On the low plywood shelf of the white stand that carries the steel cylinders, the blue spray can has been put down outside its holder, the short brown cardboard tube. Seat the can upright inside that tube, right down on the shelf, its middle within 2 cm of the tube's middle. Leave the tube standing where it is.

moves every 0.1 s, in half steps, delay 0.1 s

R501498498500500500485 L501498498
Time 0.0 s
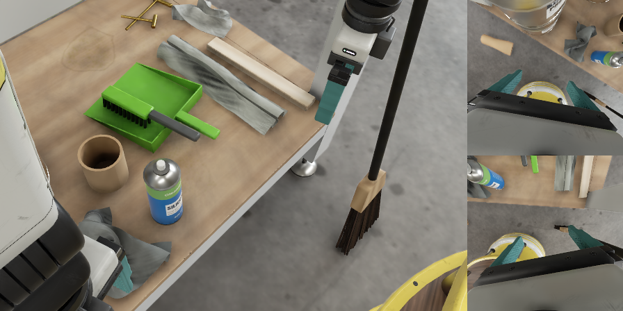C557 R551631373500600500543500590110e565477359 L471628278500600500543500590110e496478258

R498500501501498502500
R495502504504494507500
R492506508506488513500
R487512512508482521500
R480516512509480526500
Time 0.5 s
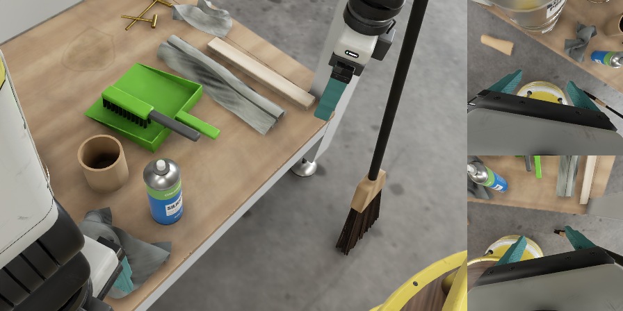C557 R550633375493600502537500593095e566478360 L471628278500600500543500590110e496478258

R477518508510478528500
R474520505509478531500
R471524502507480531500
R470526496505482534500
R466528489505482534500
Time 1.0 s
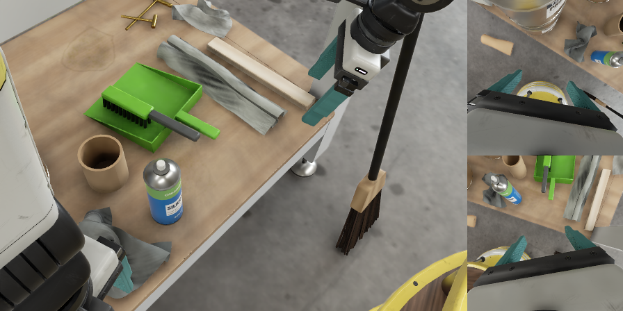C557 R543639377465594506517500599095e574486367 L471628278500600500543500590110e496478258

R462530484503484534500
R458532476502486537500 L499500498
R456536471503490539500
R450538464503492539500
R442540456503496539500
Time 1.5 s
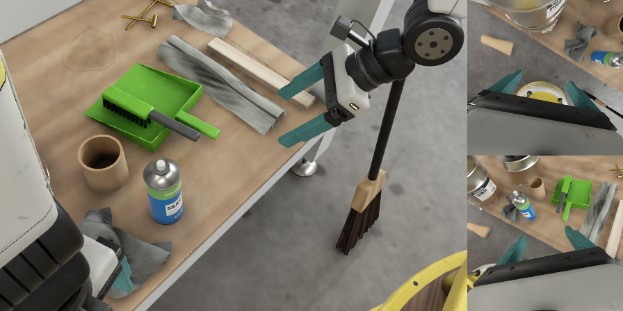C557 R529650370433574501503501600095e588512376 L471628278500600500543500590110e496478258

R438544451501500539500
R431544447502504537500
R424544443501508535500
R420540444502512531500
R421536449503516526500
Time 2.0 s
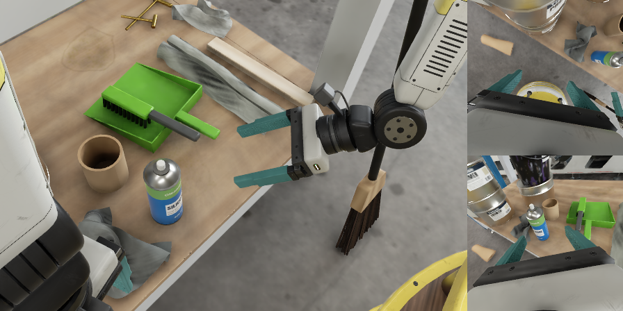C557 R510662356412548506507500600095e589546372 L471628278500600500543500590110e496478258

R435526460503516520500
R455516471503512512500
R475508484502508506500
R490502493
hold
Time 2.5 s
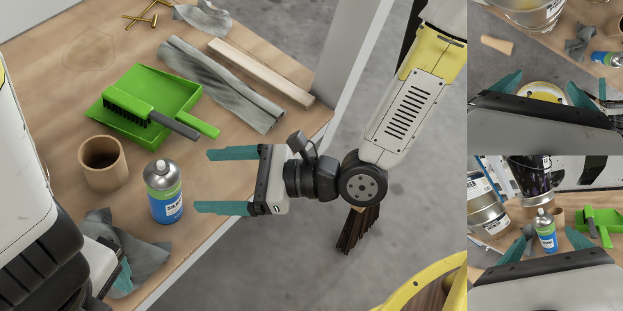C557 R499666350409538516517500599095e586561366 L471628278500600500543500590110e496478258

hold
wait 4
R488500501
R470506504
R450512506
R436516510
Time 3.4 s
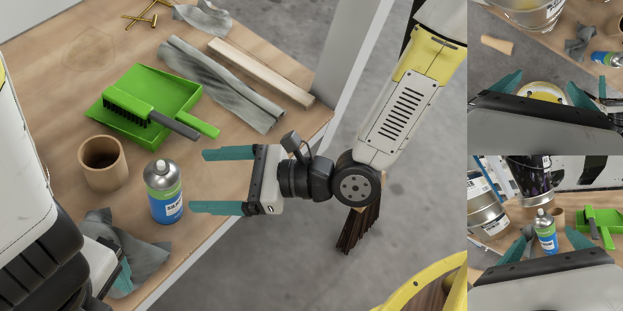C557 R494667350409538515517500599095e582562364 L471628278500600500543500590110e496478258

R432518511
R434516510
R448512506
R466508503
R482504501
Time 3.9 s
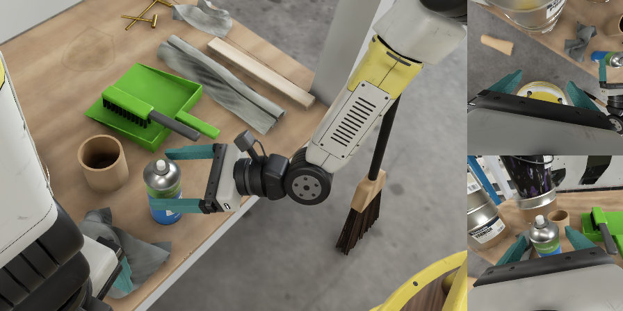C557 R478672353409538515517500599095e572566359 L471628278500600500543500590110e496478259

R496500499
hold
R502498499500500500460
R502498499500500500460
R502498499500500500460
hold
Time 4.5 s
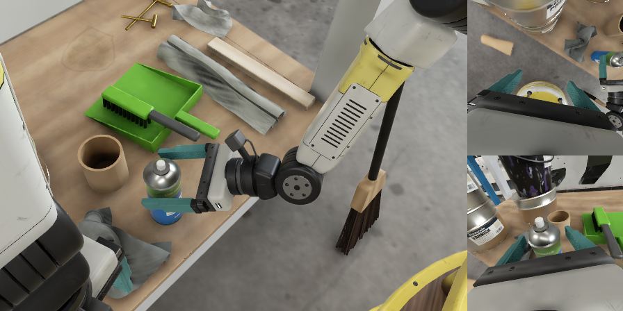C557 R476673354409538515517500599095e572567359 L471628278500600500543500590110e496478258

R499498498500500500460
R499498498500500500460
R499498498500500500490
R499498498500500500490
R499498498500500500490
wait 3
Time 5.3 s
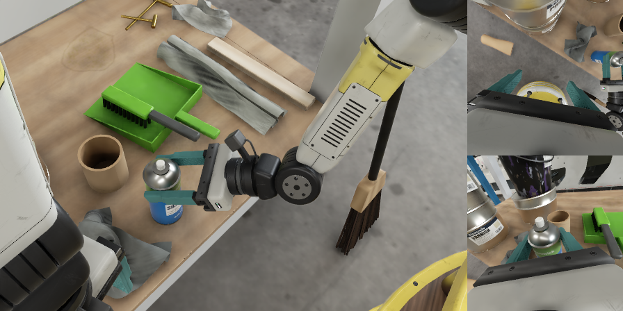C557 R476673354409538515517500599066e571566359 L471628278500600500543500590110e496478258

hold
R502484499
R502468499
R499442502e509460524
R493422504501500502500
R477412515
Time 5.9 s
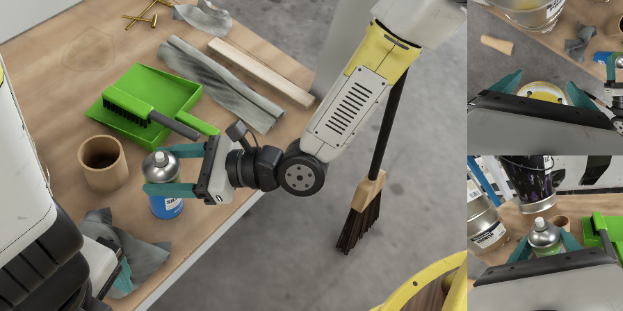C557 R476664354409539516517500599066e573561362 L471628278500600500543500590110e496478258

R460414522501500502500
R444428530501502502500
R432444538
R424462546501502502500
R420476547501504502500
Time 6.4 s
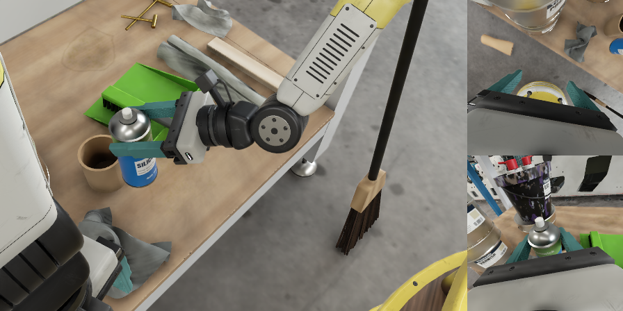C557 R462646362409538516518500598066e568545367 L471628278500600500543500590110e496478258

R425488544502504499500e462514477
R434496539
R452502530500502500500
R468502519
R488500508
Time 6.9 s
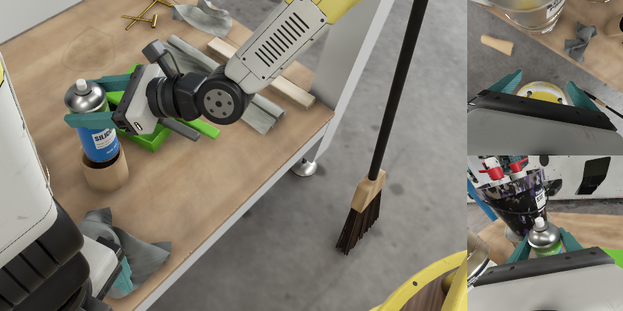C557 R444645373409538518520500598066e558548361 L471628278500600500543500590110e496478258

R498496501
R501496498
hold
R501498498
R501508498
R501522496
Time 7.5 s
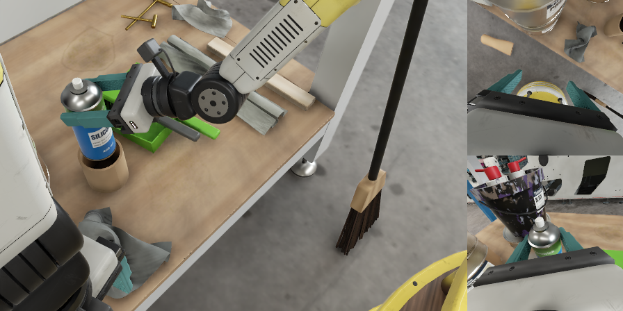C557 R443646374409538519520500598066e557549360 L471628278500600500543500590110e496478258

R501542496
R501556498
R502562499
R504562499
R503560497
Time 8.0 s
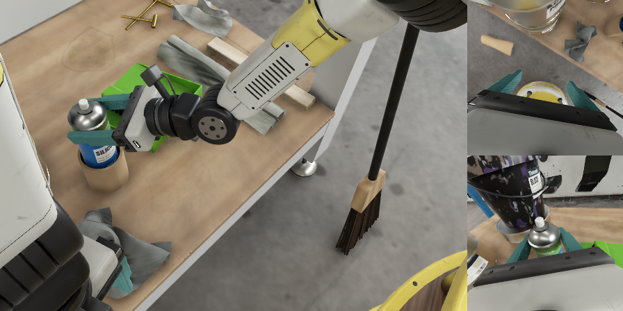C557 R443662373409538518520500598066e555564351 L471628278500600500543500590110e496478258

R502556499
R502542499
R502526499
R502508499
hold
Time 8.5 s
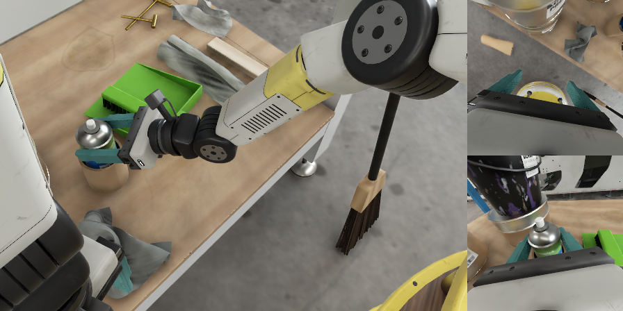C557 R443673374409538519520500598066e553575341 L471628278500600500543500590110e496478258

hold
R501498498
hold
hold
R501500498500500500529
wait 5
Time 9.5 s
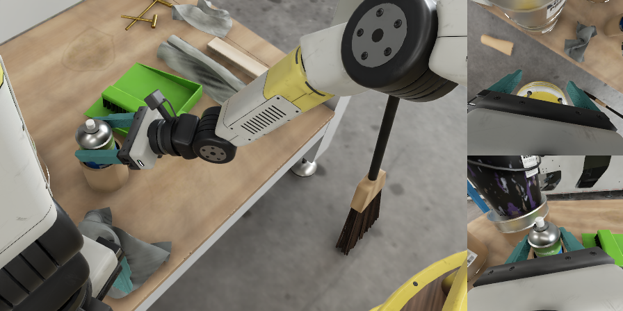C557 R443673374409538519520500598080e552575341 L471628278500600500543500590110e496478258

R505496496
R515492496
R531484493
R553476487
R570468484e556458567
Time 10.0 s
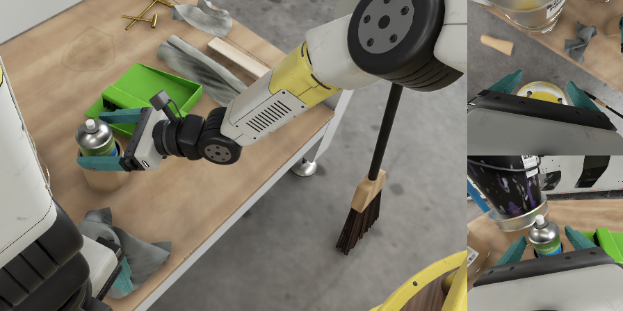C557 R446672373409538519520500598095e555573345 L471628278500600500543500590110e496478258

R574462483e562456564
R570460484
R554466487
R537476490
R517486493
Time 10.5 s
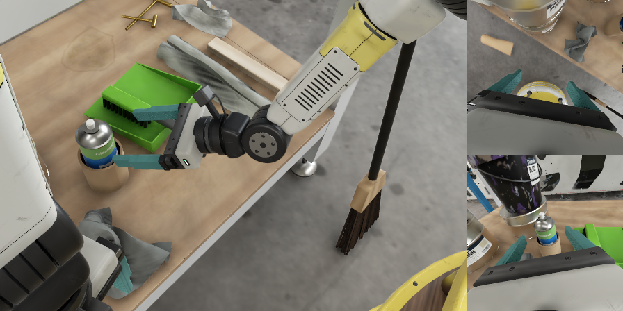C557 R464663369410538519521500598095e570561361 L471628278500600500543500590110e496478258

hold
hold
hold
hold
hold
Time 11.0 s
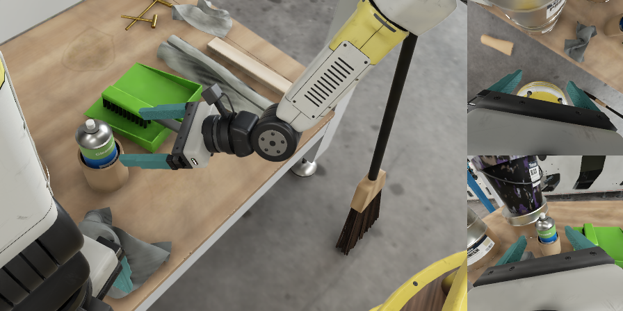C557 R466662369409538519520500598095e571559363 L471628278500600500543500590110e496478259

hold
hold
hold
hold
hold
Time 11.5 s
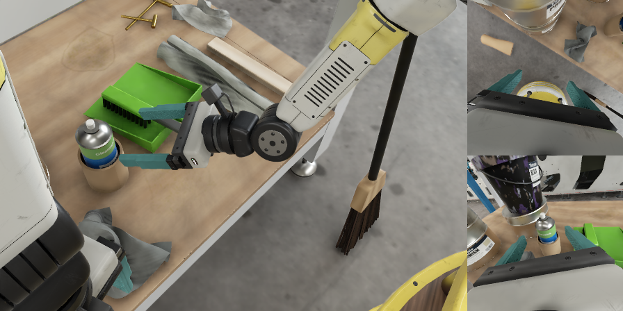C557 R466662369409538519520500598095e571559363 L471628278500600500543500590110e496478258

done
